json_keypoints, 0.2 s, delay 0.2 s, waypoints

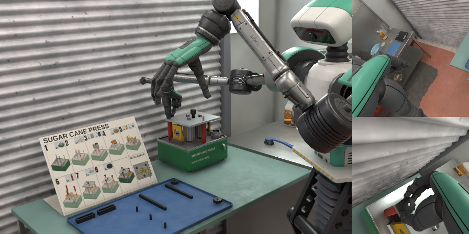R 387 -722 233, 1 0 -100, -50 -86 -1, 25, tips 16 26 124, 24 65 125, 6 66 125, -10 43 56, -22 42 51. L 506 208 526, 0 0 -100, -100 0 0, 96, tips 15 12 123, 21 -106 124, 4 -106 125, -13 -107 122, -28 -104 102. Base. Camera 688 1154 739, -17 -95 -26, -98 18 -4
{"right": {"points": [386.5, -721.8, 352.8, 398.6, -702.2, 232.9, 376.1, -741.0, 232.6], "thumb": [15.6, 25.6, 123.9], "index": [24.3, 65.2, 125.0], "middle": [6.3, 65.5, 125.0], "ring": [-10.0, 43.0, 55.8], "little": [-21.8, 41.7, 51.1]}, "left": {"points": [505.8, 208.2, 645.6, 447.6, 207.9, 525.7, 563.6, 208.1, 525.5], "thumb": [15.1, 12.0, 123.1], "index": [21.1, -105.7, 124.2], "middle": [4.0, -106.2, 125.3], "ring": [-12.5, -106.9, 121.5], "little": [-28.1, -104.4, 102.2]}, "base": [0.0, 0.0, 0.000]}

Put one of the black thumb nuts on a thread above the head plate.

{"right": {"points": [385.7, -722.8, 351.1, 383.8, -697.2, 231.1, 388.0, -748.1, 231.0], "thumb": [17.0, 22.5, 124.2], "index": [24.4, 69.4, 125.0], "middle": [6.2, 68.3, 125.1], "ring": [-10.1, 43.2, 55.6], "little": [-21.2, 41.0, 51.4]}, "left": {"points": [504.5, 207.2, 646.1, 446.4, 207.2, 526.2, 562.4, 207.3, 526.1]}, "base": [-0.2, -0.3, 0.001]}
